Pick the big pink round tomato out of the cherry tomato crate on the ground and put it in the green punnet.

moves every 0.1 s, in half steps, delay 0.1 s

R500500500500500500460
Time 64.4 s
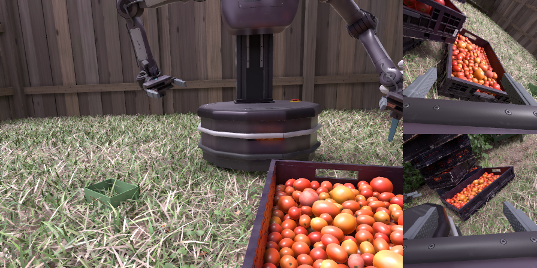C511 R470507504561517423422530445110e427421547 L651532456447521418419457540110e668448554

R506500492502502502460
R518500478508502504460
R532502460514504506500
R546504442522506508500
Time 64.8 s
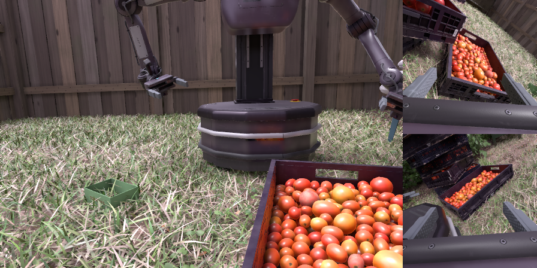C511 R474507499559522422420531448098e425418543 L651532456448521418419457540110e668448554

R556502430526508510460
R562500426526510510474
R562502426526510510500
R562500426526512512500
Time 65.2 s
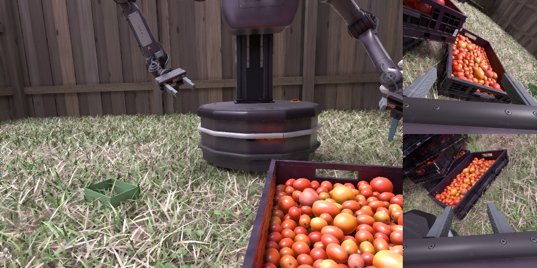C511 R487508482551542425414534461057e424410534 L651532456448521418419457540110e668448554

R562498428526512512500
R562498426524512510500
R562500428522514510500
R564500430520514512500
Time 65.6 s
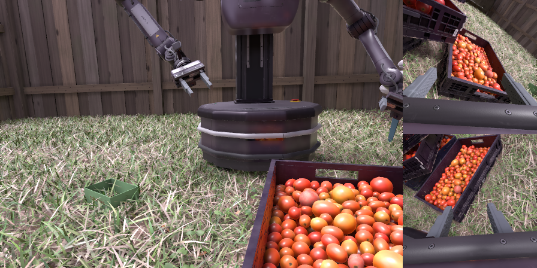C511 R504508464538560430408532478057e424415536 L651532456448521418419457540110e668448554

R564498430520514512500
R562500430518516510500
R564502432516518510500
R568504436514518510500
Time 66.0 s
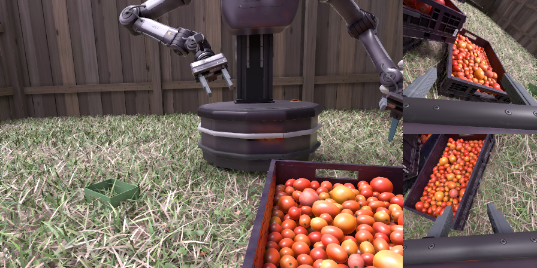C511 R518508448523571434404526494057e435445541 L651532456448521418419457540110e668448554

R572506438512518510500
R576508442510518510500
R580512446508520508500
R580516450506522510500
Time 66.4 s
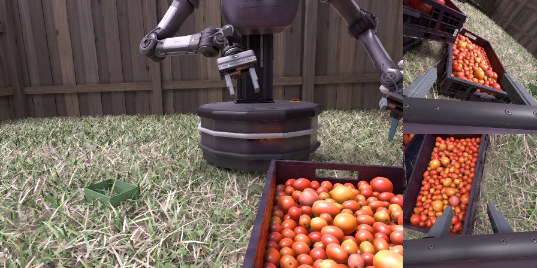C511 R533510437510577437402520508057e455469525 L651532456448521418419457540110e668448554

R580520454504522510500
R580524458502522510500
R582530464500522512500
R582532468500524514500
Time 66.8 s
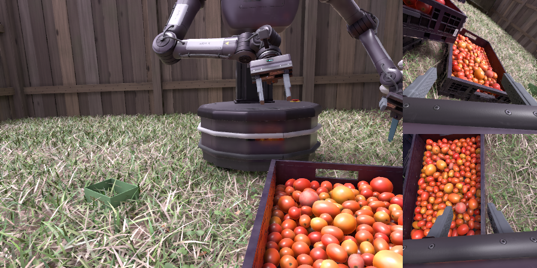C511 R552516427493578438404511525057e475469496 L651532456448521418419457540110e668448554

R580534474500524512500
R574536480498522512500
R560530488498518512500
R542520494500512508500
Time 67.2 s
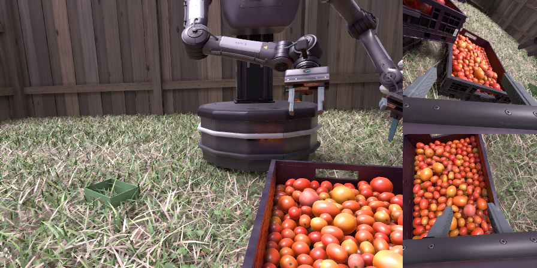C511 R568524422474576440409501541057e501467486 L651532456448521418419457540110e668448554

R522512498500506504500
R508504500
hold
hold
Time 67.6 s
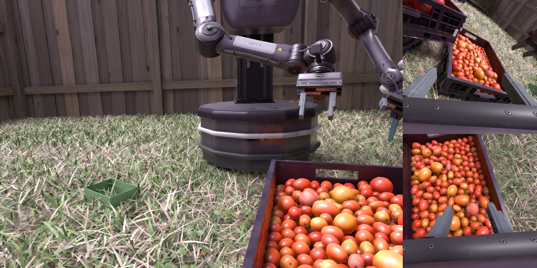C511 R571526422471575441410500544057e506467486 L651532456447521418419457540110e668448554

hold
R498500500
R498504500 L500496500
R498510500e502512500 Le504504506
R500514502e502520500 Le504506508
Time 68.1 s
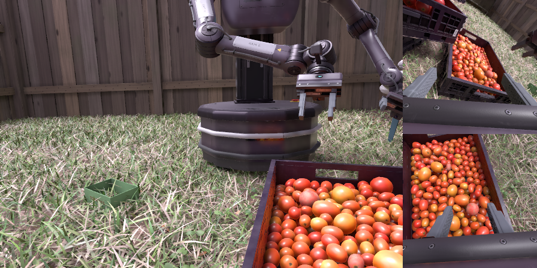C511 R571528422471576441410500544057e506468486 L651532456448521418419457540110e668449555

R500518502e502522498 Le506508510
R500522500e502524498 Le506508510
R500528500e502528500 Le506510512
R500530500e502532500 L498496500e508510512
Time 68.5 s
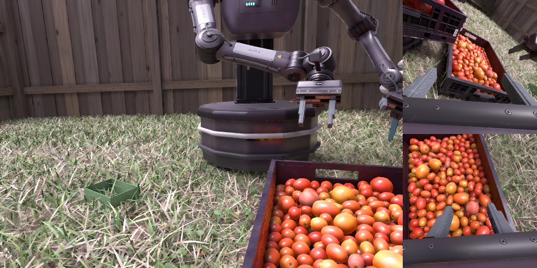C511 R571533422471575441410500544057e506473486 L651532456448522418419457540110e669450557

R500532500e500536500 Le508510514
R500536500e500540500 Le506512514
R498538500e502540500 Le506514514
R498540502e502540502 Le506514514
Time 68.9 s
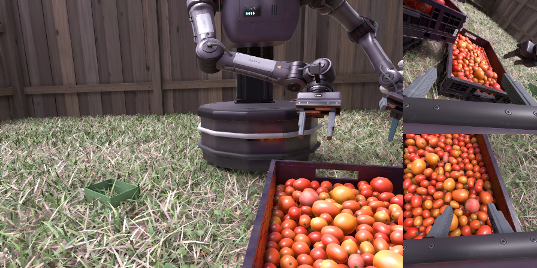C511 R571542422471576441410500544057e506482486 L651532456448522418419457540110e671453561

R500540502e502540502 Le504514514
R500540500e502540500 Le504514512
R500540500e502540500 Le498520518
R500540500e502540500 L498498500e482538530
